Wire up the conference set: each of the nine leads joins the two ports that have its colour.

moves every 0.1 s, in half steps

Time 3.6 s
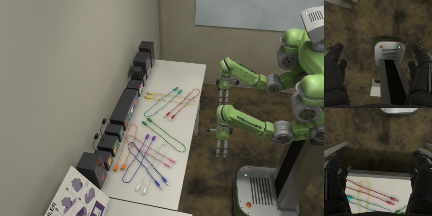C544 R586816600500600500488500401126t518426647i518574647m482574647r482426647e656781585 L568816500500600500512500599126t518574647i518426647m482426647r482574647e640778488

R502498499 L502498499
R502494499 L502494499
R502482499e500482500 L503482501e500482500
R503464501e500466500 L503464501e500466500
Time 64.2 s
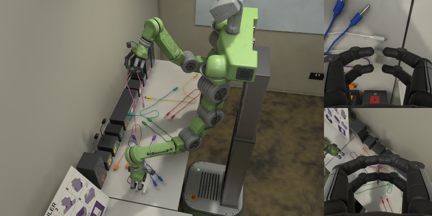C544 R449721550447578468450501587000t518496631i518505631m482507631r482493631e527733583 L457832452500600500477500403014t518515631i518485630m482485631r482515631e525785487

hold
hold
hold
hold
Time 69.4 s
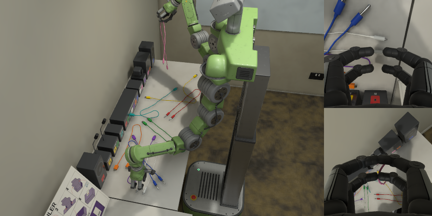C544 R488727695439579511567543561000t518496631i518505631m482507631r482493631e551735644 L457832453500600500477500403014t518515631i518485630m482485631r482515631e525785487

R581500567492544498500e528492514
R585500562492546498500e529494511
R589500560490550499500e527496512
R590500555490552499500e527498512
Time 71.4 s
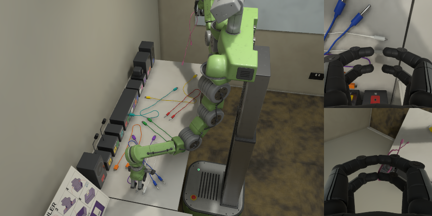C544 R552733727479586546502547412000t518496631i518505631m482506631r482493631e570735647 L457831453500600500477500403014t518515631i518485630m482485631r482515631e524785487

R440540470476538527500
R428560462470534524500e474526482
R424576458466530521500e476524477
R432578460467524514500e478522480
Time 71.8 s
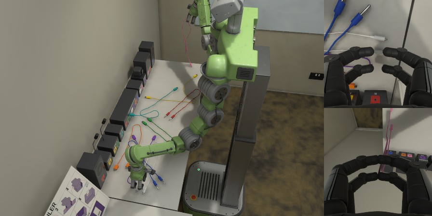C544 R537745720474590534471526408000t518496631i518505631m482506631r482493631e565741643 L457831453500600500477500403014t518515631i518485630m482485631r482515631e524785487

R445574462470518508500e482522485
R453572460472514504500e481520483
R452574456473512501500e481522483
R455574452472512499500e482520480
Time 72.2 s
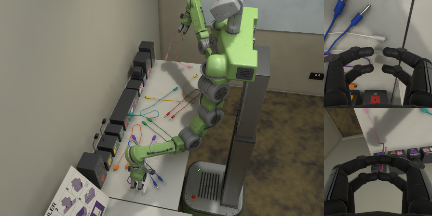C544 R525762711474595517459505409000t518496631i518505631m482506631r482493631e560746639 L457831453500600500477500403014t518515631i518485630m482485631r482515631e524785487

R457574451473510497500e484518479
R460570449475510496500e483518482
R463570445476510493500e486514478 Le500502500
R462570441477510492500e483514477
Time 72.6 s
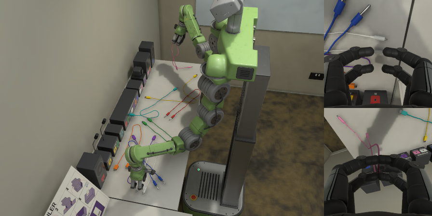C544 R515778699478598500451489413000t518496631i518505631m482506631r482493631e557749635 L457832453500600500477500403014t518515631i518485630m482485631r482515631e525785487

R460570437478510489500e483516477
R463562438482508487500e484510479 Le500500500
R465552442484508488500e483512482
R460550437487512484500e479512479
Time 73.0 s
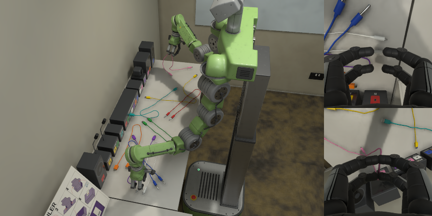C544 R508791687485598489445483418000t518496631i518505631m482506631r482493631e554752630 L457832453500600500477500403014t518515631i518485630m482485631r482515631e525785487

R454552430489512481500e474510478
R450554432496510477500e468506476 Le500500500
R451554436501510477500e467510477
R452558442504506482500e466518480
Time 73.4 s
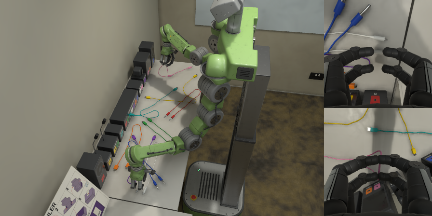C544 R496804671502599484435489425000t518496631i518505631m482506631r482493631e547754625 L457832453500600500477500403014t518515631i518485630m482485631r482515631e525785487

R455566445503498485500 Le499496498
R458572441500494488500
R462568441499492494500
R479544462
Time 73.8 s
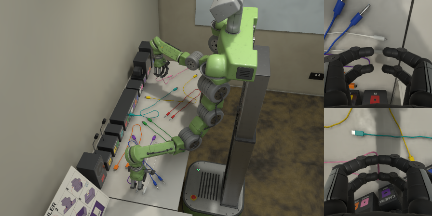C544 R487819659512598485437496423000t518496631i518505631m482506631r482493631e541760622 L457832453500600500477500403014t518515631i518485630m482485631r482515631e525785487

hold
R503500501
R504498503500500500500
R503498501
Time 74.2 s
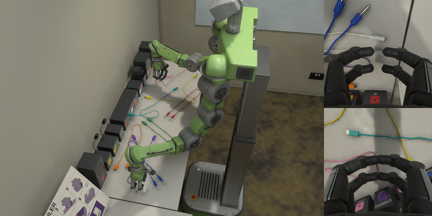C544 R486821657512598485437496422000t518496631i518505631m482506631r482493631e540761621 L457832453500600500477500403014t518515631i518485630m482485631r482515631e525785487

hold
hold
hold
hold
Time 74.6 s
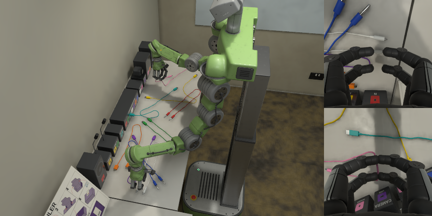C544 R486821657512598485437496422000t518496631i518505631m482506631r482493631e540761621 L457832453500600500477500403014t518515631i518485630m482485631r482515631e525785487

R502498499
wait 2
R488530475497496499500
R475558447496494497500
R470570439496494497500
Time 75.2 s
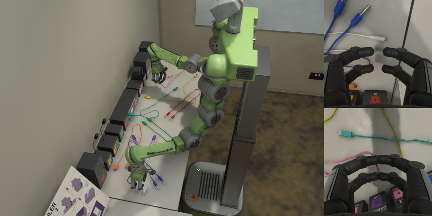C544 R483827652514598484439496421000t518496631i518505631m482506631r482493631e539764620 L457832453500600500477500403014t518515631i518485630m482485631r482515631e525785487

R468566442497494499500
R468570447497496499500
R470570455499500498500
R472564470503506496500
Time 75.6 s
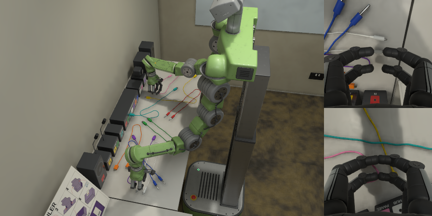C544 R477841642517597483441496419000t518496631i518505631m482506631r482493631e533770617 L457832453500600500477500403014t518515631i518485630m482485631r482515631e525785487

R473552485506508494500
R485530494
R497510499
hold
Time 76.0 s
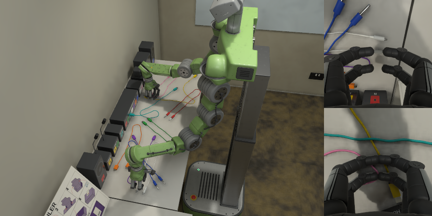C544 R472849639519597485438500421000t518496631i518505631m482506631r482493631e528770617 L457832453500600500477500403014t518515631i518485630m482485631r482515631e525785487

hold
hold
Rt500515488i500475480m500476481r500525481
Rt500507493i500485488m500486489r500515489
Rt500495498i500501497m500501497r500500497
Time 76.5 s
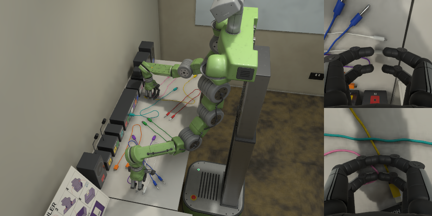C544 R472849639518597485438500421000t518496631i518505631m482506631r482493631e528770617 L457832453500600500477500403014t518515631i518485630m482485631r482515631e525785487

Rt500489500i500509499m500508499r500493499
Ri500510500m500509500r500491500
Rm500510502r500491501
Rm500509503r500493502
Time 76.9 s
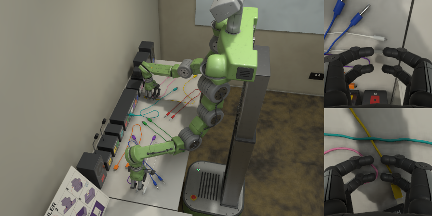C544 R472850639519597485438500421012t518485630i518514630m482513629r482486629e528770617 L457832453500600500477500403014t518515631i518485630m482485631r482515631e525785487

Rr500494502
Rm500505502r500496502
hold
R504496500501500502500r500498502
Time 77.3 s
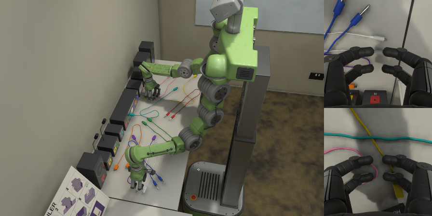C544 R472850639519597485438500421014t518485631i518515630m482517630r482483630e528770617 L457832453500600500477500403014t518515631i518485630m482485631r482515631e525785487

R504480500506500506500m500503502
R504464500509500511500
R504458500510500513500m500498500r500502500
R504466500508500510500m500496499r500503499
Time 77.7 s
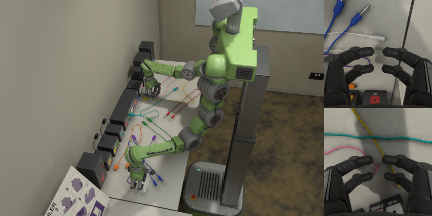C544 R472844639512599490438500421014t518485631i518515630m482519632r482482632e535772614 L457832453500600500477500403014t518515631i518485630m482485631r482515631e525785487

R503482501r500503499
hold
R501500502
hold
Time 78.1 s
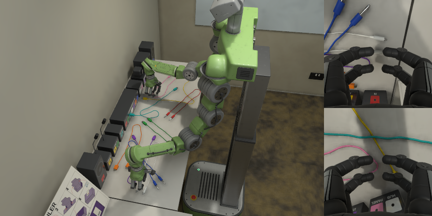C544 R472842639510599492438500421014t518485631i518515630m482516631r482484631e536772613 L457832453500600500477500403014t518515631i518485630m482485631r482515631e525785487

hold
R504474500501502502500
R507448505501506502500
R523444524501524502500
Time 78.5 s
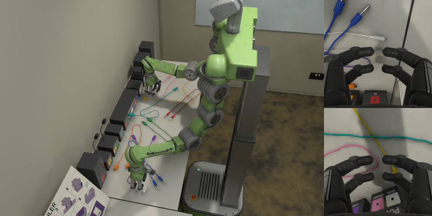C544 R472836639509599492437500423014t518485631i518515630m482515631r482485631e537771613 L457832453500600500477500403014t518515631i518485630m482485631r482515631e525785487

R539456545501544502500
R551476563503558501500
R556492572504566503500
R558500575505570502500
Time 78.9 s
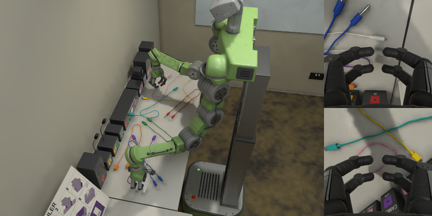C544 R480830649505600492414500448014t518485631i518515630m482515631r482485631e544772615 L457832453500600500477500403014t518515631i518485630m482485631r482515631e525785487

R559502577505572502500
R556500576504574500500
R558500575506576499500
R558500580508574498500
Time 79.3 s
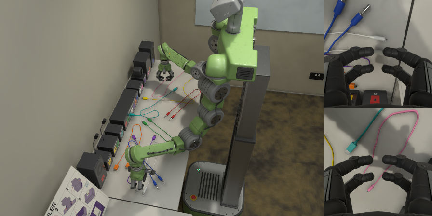C544 R494831668499600495400500508014t518485631i518515630m482515631r482485631e550775619 L457832453500600500477500403014t518515631i518485630m482485631r482515631e525785487

R556502581506570499500
R557502582505564497500
R558504580505556497500e507492533 Le500502500
R550504566503540498500
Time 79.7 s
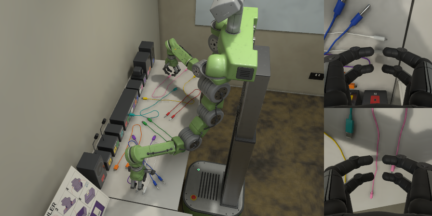C544 R505831683499600498413500550014t518485631i518515630m482515631r482485631e553776625 L457832453500600500477500403014t518515631i518485630m482485631r482515631e525785487

R537502546502522499500
R520500523502508499500
hold
R502500499502500499500
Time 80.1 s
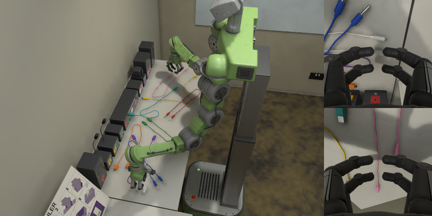C544 R511832692500600499422500562014t518485631i518515630m482515631r482485631e553775628 L457831453500600500477500403014t518515631i518485630m482485631r482515631e525785487

hold
hold
B508504500
R502498499 B520510500
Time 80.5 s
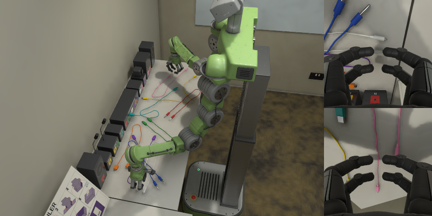C544 R511832692500600500422500562014t518485631i518515630m482515631r482485631e552775628 L457831453500600500477500403014t518515631i518485630m482485631r482515631e523785487

B532516500
B538519500
B537518500
B529514500
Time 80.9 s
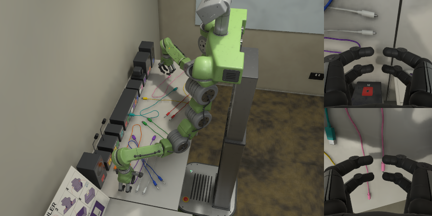C544 R496832688500600500422500562014t518485631i518515630m482515631r482485631e536775624 L442831449500600500477500403014t518515631i518485630m482485631r482515631e507785483

B515507500
hold
hold
hold
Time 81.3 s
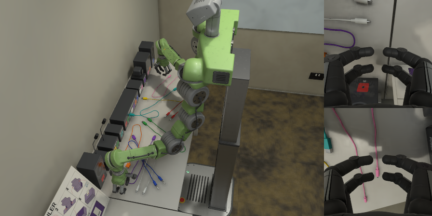C544 R490832687500600500422500562014t518485631i518515630m482515631r482485631e533775623 L436831448500600500477500403014t518515631i518485630m482485631r482515631e504785483

hold
hold
hold
hold
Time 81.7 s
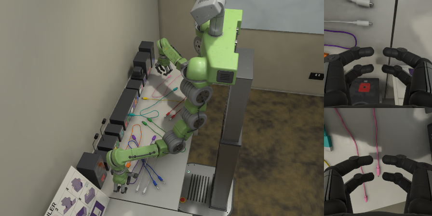C544 R490832687500600500422500562014t518485631i518515630m482515631r482485631e532775623 L436832448500600500477500403014t518515631i518485630m482485631r482515631e503785482

hold
hold
R511520499 L507496501
R508544498
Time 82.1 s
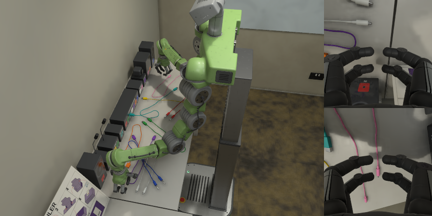C544 R491834687500600500422500562014t518485631i518515630m482515631r482485631e532775623 L436831448500600500477500403014t518515631i518485630m482485631r482515631e503785482

R502556499
R500554500
R500534500501500502500
hold
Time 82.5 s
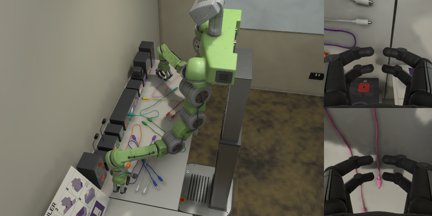C544 R490844687500600499422500562014t518485631i518515630m482515631r482485631e533778623 L436832448500600500477500403014t518515631i518485630m482485631r482515631e503785482

hold
hold
R512504509
R518510520
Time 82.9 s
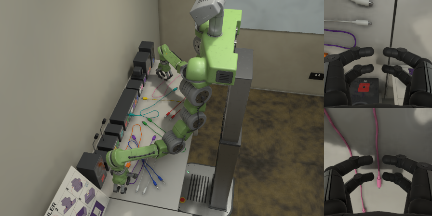C544 R492845688499600500422500562014t518485631i518515630m482515631r482485631e533778623 L436832448500600500477500403014t518515631i518485630m482485631r482515631e503785482

R516516521
R511518516502498499500
R509522509
R507518505
